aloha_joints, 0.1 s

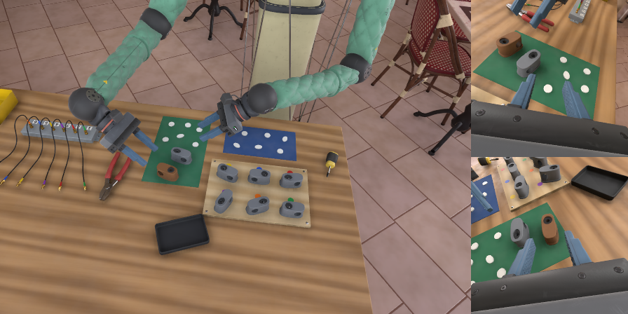R joints 5 33 9 87 -97 85 -78, 699 -490 71, 28 75 -60, 94 -35 0, 50. L joints 16 0 -49 94 -139 56 -34, 594 -339 71, 14 -81 -57, -99 -17 0, 46. Torso joints 866. Camera 1296 -288 801, -64 5 -77, -1 100 7
[0.285, -0.001, -0.862, 1.642, -2.425, 0.979, -0.600, 0.42, 0.085, 0.574, 0.160, 1.523, -1.688, 1.486, -1.355, 0.46, 0.866]

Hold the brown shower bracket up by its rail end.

[0.283, -0.004, -0.862, 1.637, -2.431, 0.975, -0.598, 0.42, 0.085, 0.570, 0.160, 1.518, -1.691, 1.486, -1.359, 0.46, 0.866]
